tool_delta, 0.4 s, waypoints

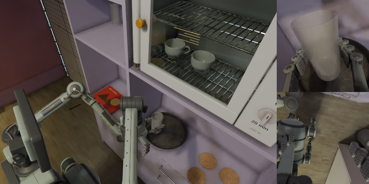R -22 658 373, 0 100 0, 71 0 -70, 116. L 113 866 628, 80 23 55, 56 0 -83, 61. Camera 1008, 0 70 72, 100 0 0

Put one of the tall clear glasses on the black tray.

R500500500500500500500 L490505594501499500490
